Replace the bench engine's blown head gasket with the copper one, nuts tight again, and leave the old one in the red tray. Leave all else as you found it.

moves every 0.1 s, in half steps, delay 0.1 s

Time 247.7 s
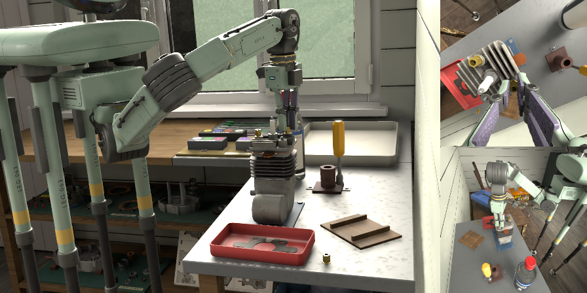C515 R536576575500600500574500568012e473536513

R500498498500406500507
R499498496500386500500e529552489
R499500496500384500500e521540493
R500500498500384500500e508518497
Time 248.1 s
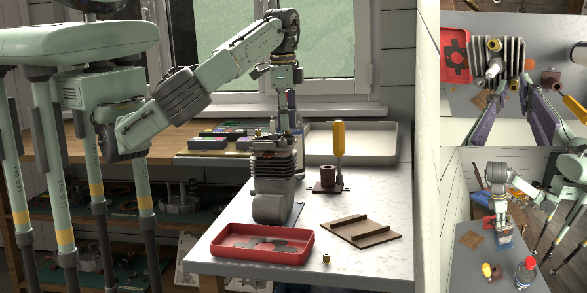C515 R536575574500600500520500598019e478544512

R500500498500384500500e500502498
R502500498500386500500e500502498
R502500498500384500500e498498500
R502500498500384500500e500502500
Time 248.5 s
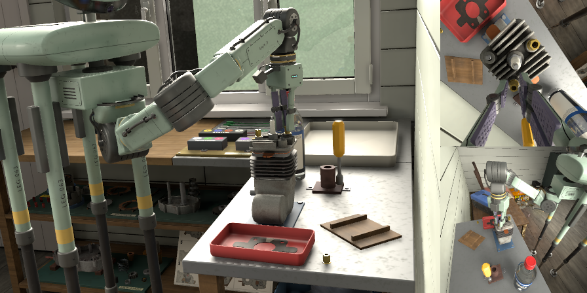C515 R536575574500600500440500580019e479546511

R502500498500394500500e498496500
R502500500500430500500
hold
hold
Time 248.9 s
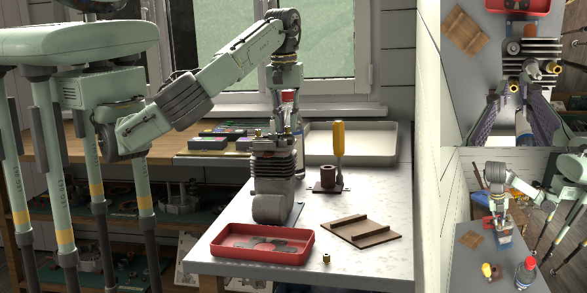C515 R536575573500600500405500531019e479546511

hold
R500500500500500500480
hold
hold
hold
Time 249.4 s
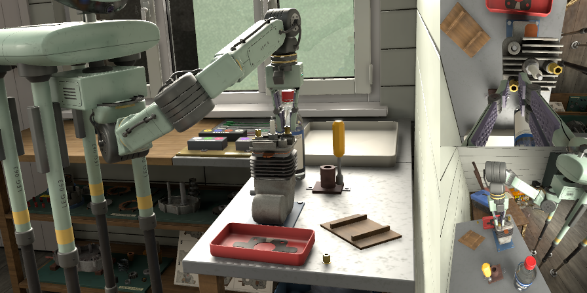C515 R536576573500600500405500531014e479546511

hold
hold
hold
hold
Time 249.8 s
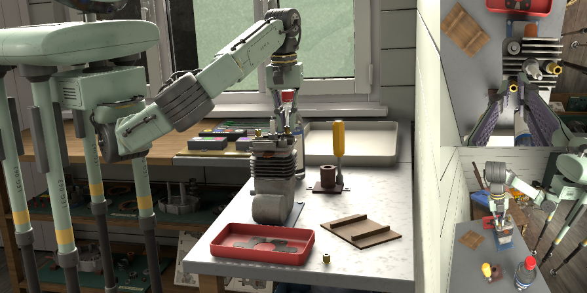C515 R536576573500600500405500531012e479547511

R500500500500514498500
R500500500500538500500e486478502
R498500500500568500500
R498500502500594500500e473454508
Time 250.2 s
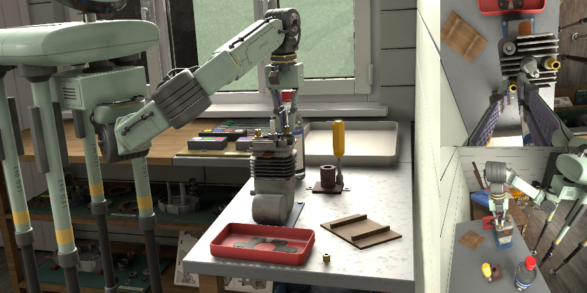C515 R536576573500600500412500547012e478545511

R498500502500598500500
R498500502500582500500e489478506
R500500502500568500500e500498502
R500500502500560500500
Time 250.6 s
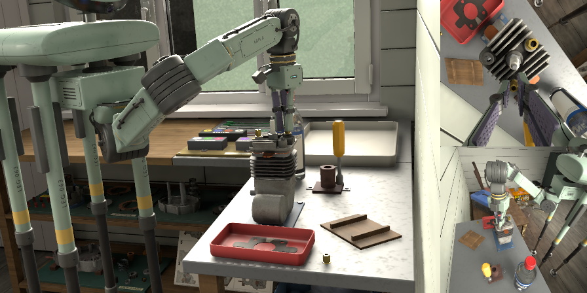C515 R536576574500600500457500590012e473538513

R500500502500562500500e506508499
R500500502500562500500
R500500502500554500500
R500500500500488500500e502504498
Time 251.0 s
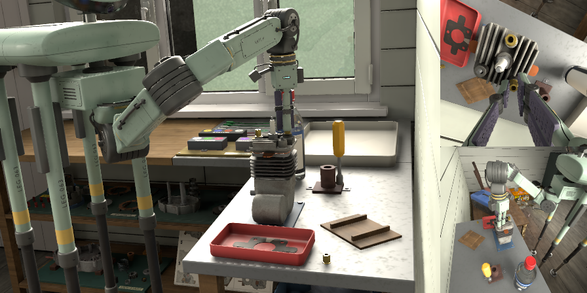C515 R536576574500600500502500600013e473537513

hold
hold
R500500500
hold
R500500500500500500511
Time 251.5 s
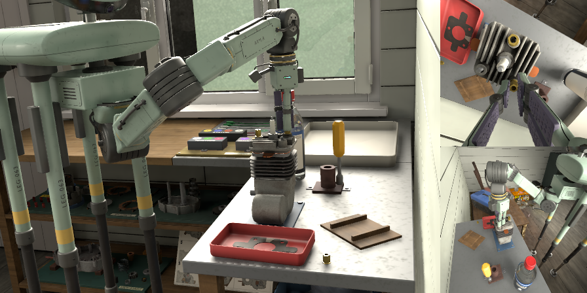C515 R536576574500600500489500599012e474538512

hold
hold
hold
R500496500
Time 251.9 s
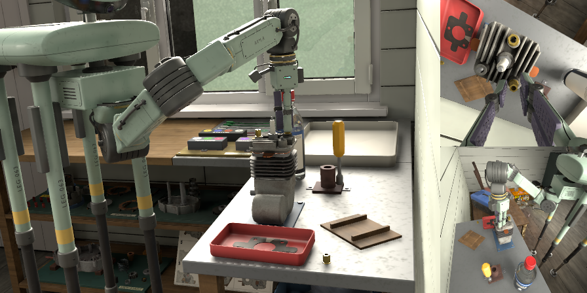C515 R536576574500600500489500599024e474538512

R500482500
R500462498500496500500
R502440486500482500500
R505432465500468500500e497490505
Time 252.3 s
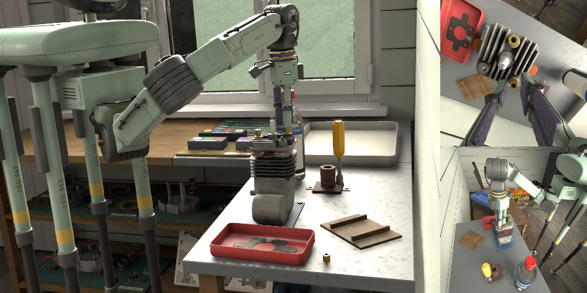C515 R536572574500600500488500599023e474537513

R507446430500460500500e489504492
R511464399498456500500e482520478
R514490380498458500500e479532471
R514506378500458500500e471526470
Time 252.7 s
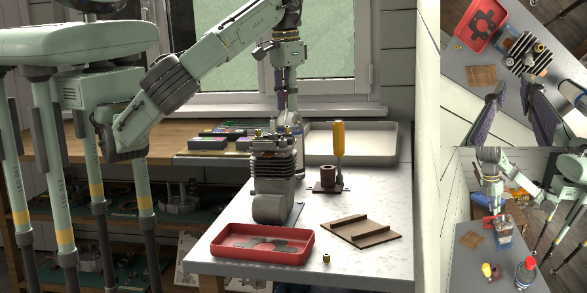C515 R537560560500600500462500593023e472538512

R513518375500454500500e465522471
R514526378498452500500e466514477
R514540382498450500500e464510479
R513552389498448500500e469514481
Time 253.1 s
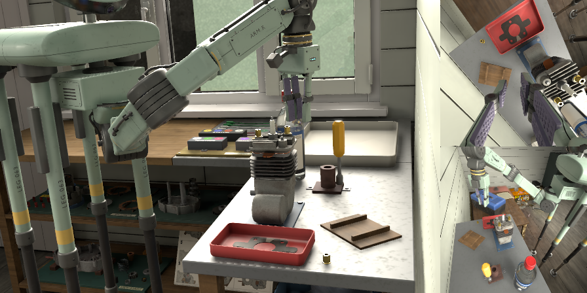C515 R541563535500600501434499575023e466543506

R512568393498446498500e468518479
R509580403498444498500e476534477
R509594418498444498500e478540477
R510604432500444500500e481538481
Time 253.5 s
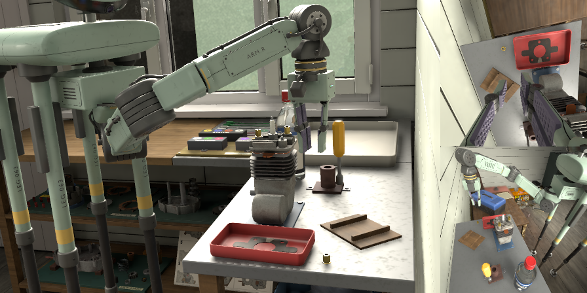C515 R543576513500600500411500545023e460547501

R506610448500446500500e483544480
R504614461498450498500e484558478
R502614475498456498500e487564480
R501606484500460500500e492558485
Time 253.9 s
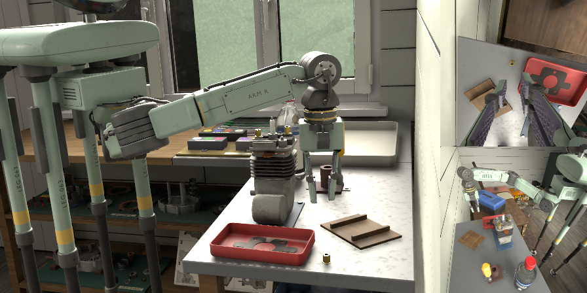C515 R545599502500600500400500508023e457558497

R501590492500468500500e492550489
R501570496500476498500e497538492
R500540500500488498500
R500520500500496500500
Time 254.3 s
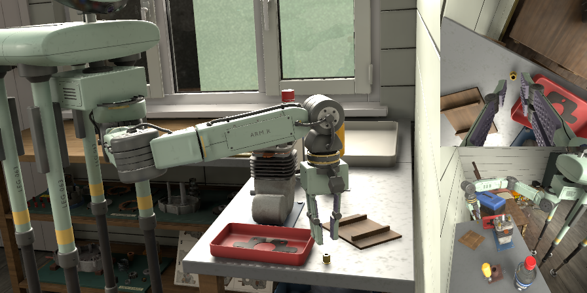C515 R545618499500600500401500484023e456568494

R500506500
hold
hold
R500502500
R500516498
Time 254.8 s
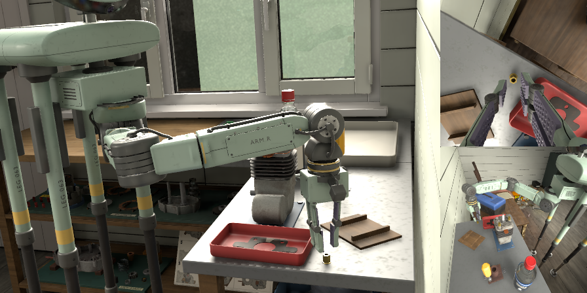C515 R545621499500600500402500482023e455570494

R501532496
R501538496
R502532498
R500518498
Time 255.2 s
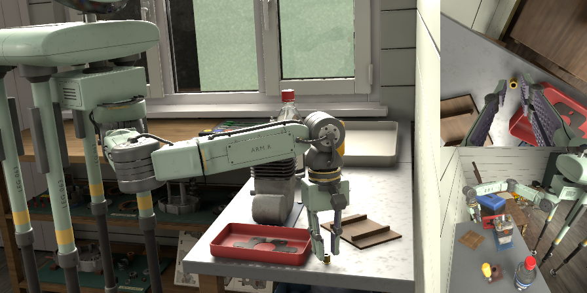C515 R545626499500600500402500482023e455573494

hold
hold
hold
R500498500500500500485
hold
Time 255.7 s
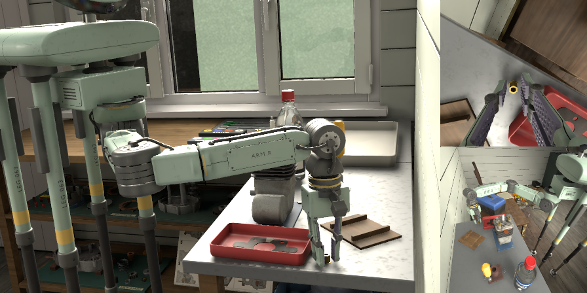C515 R545628498500600500402500482023e455574494

R500500500
hold
hold
hold
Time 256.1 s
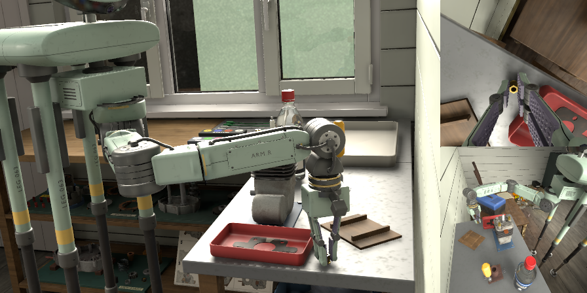C515 R545628498500600500402500482013e455574494

R500490500
R500472500e500478502
R500444502498490500500
R498420502498474500500
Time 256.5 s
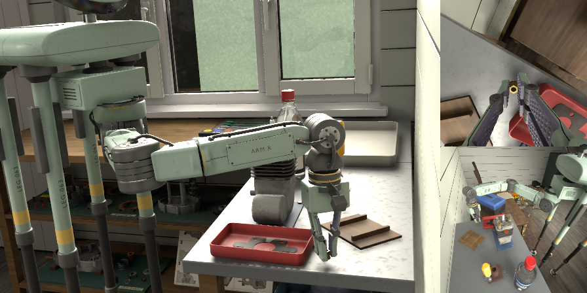C515 R545624498500600500402500481012e455572494

R499400508500456500500e507452509
R499384516500444500500e510442513
R494374529500432500500e509422519
R490376542500426502500e503422522
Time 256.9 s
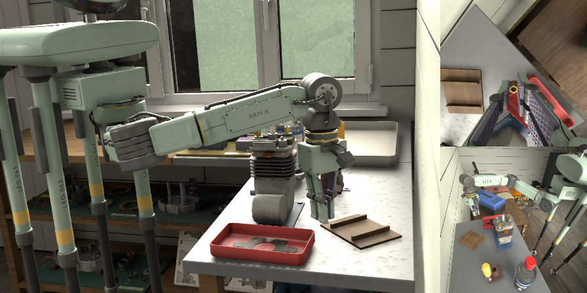C515 R545599502500600499417500444012e456558497

R489384556500424502500e503436522
R487398573500420502500e509456519
R482410592500416502500e513464518
R480430604500420502500e515474516
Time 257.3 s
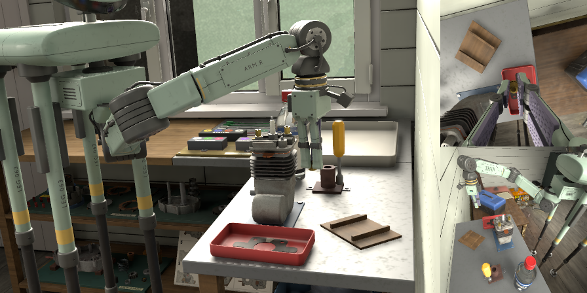C515 R542579514500600499455499411012e457549500

R477448615502422500500e518484513
R476464621502424502500e524492512
R477480623502432502500e532496513
R478494619500444502500e537500515
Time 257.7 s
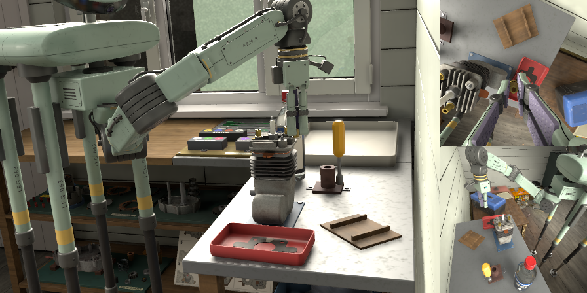C515 R536568541500600499514499401012e463544504

R480506606502450502500e534504513
R484518579502454502500
R490526550502464500500
R497528523
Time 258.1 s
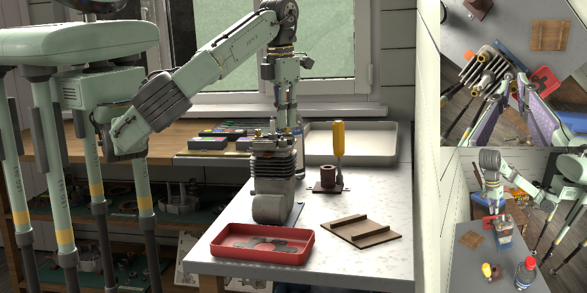C515 R532570558500600499544499410012e468545506

R501520506502496500500
R500510500
hold
hold
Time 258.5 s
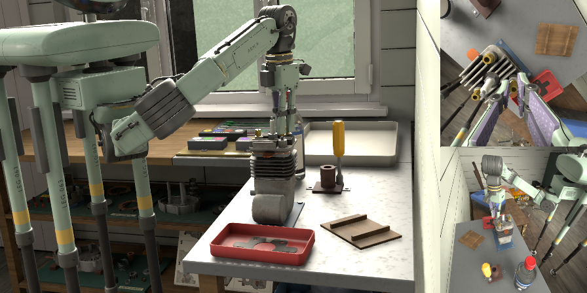C515 R532573560500600500548500412012e469548505

R500502498
R499504496
R499506496
R500508498
R500508500
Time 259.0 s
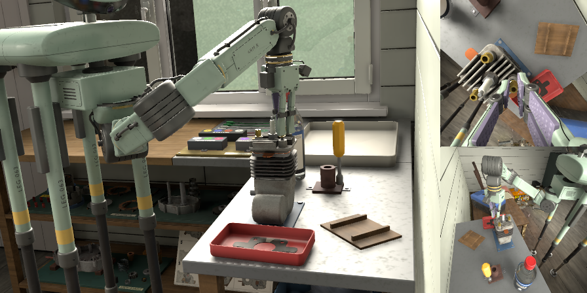C515 R532574559500600500548500412012e469549505

R500508500500508500500
R502506498500546500500e486478502
R501504496500588500500
R499504496500610500500e469452509
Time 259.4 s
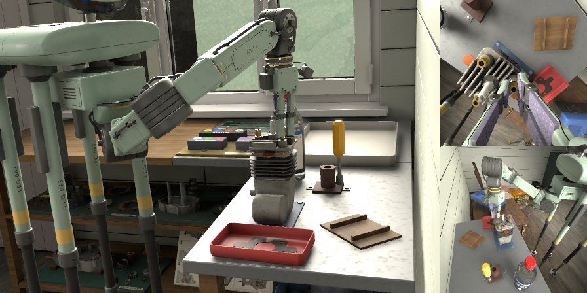C515 R532575559500600500529500404012e468547505

R499504496500616500500e466446513
R499504496498618500500e475462510
R497504496498618500500
R498504498500618500500e494494501
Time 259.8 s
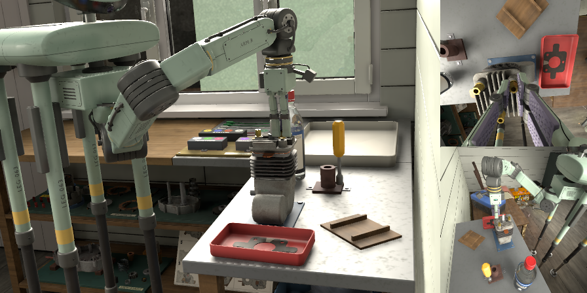C515 R532575558500600500449500414012e462538507

R498504498500616500500e501508496
R498504498500616500500e500502498
R496504501500618500500e498500498
R496504501500616500500e500506498
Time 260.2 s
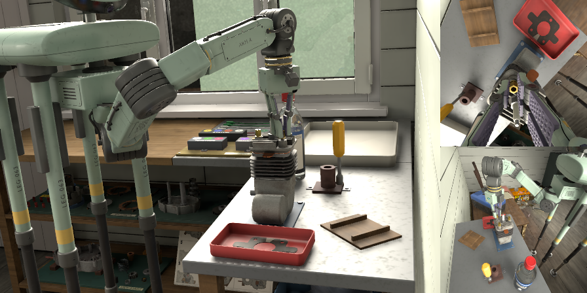C515 R531575558500600500402500480012e461537507

R498504502500618500500e498498500
R498504502500618500500e498500500
R498504502500612500500e500502498
R498504502500588500500e506510497
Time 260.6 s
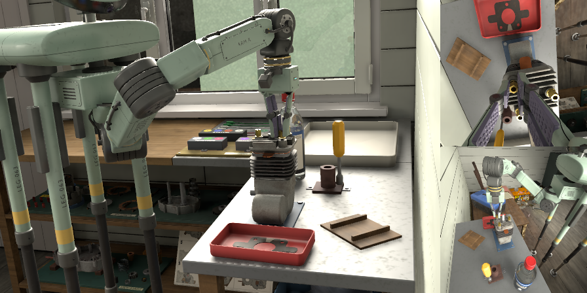C515 R531575558500600499425500566012e461538507

R500504502500560500500
R500504502500542500500
R500504502500538500500
R500504502500540500500e500500500
